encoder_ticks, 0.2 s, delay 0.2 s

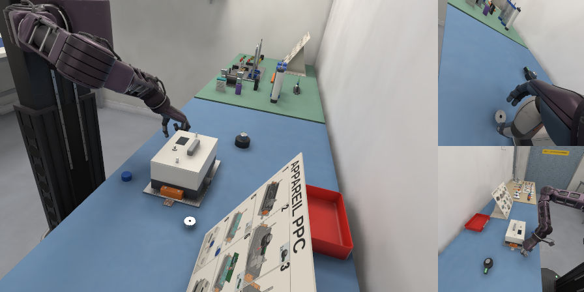R joints 90 23 -121 125 30 -50 79, 377 55 907, 0 0 -100, 64 77 0, 40, tips 13 13 104, 20 65 105, 5 66 105, -8 34 55, -18 33 49. Torso joints 706. Base. Camera 817 -650 1358, -31 81 -50, 90 42 11
3074,2304,673,3471,2393,1474,2952,40,13,13,104,20,65,105,5,66,105,-8,34,55,-18,33,49,706,0,0,2048

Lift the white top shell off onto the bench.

3191,2345,689,3507,2514,1478,2951,40,13,13,104,20,65,105,5,66,105,-8,34,55,-17,33,50,708,0,0,2048
